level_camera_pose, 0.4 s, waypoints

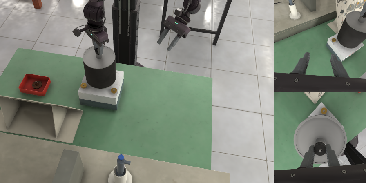R -140 918 918, 1 100 0, -63 0 77, 27. L 159 898 941, -53 66 -52, -69 1 72, 51. Base. Camera 2025, 3 80 60, 100 -4 0
R465730480501600500437500577027 L540724485447566448431501572051 B500500500

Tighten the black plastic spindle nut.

R464729479500600501519499598016 L540724485446565447431501572051
